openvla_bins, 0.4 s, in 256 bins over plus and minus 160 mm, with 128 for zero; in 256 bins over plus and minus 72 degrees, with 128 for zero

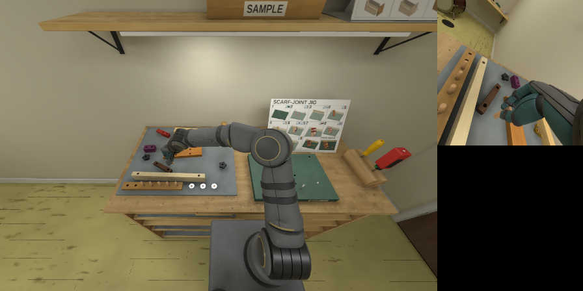R -229 64 698, 0 66 75, -83 -42 36, 1, tips 13 32 104, 20 45 106, 5 46 106. Base. Head 0 49. Camera 1543, 0 -66 -75

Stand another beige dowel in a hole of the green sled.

197 110 144 128 131 131 0 128 128 128 128 128 128 128 128 128 128 128 128 128 128
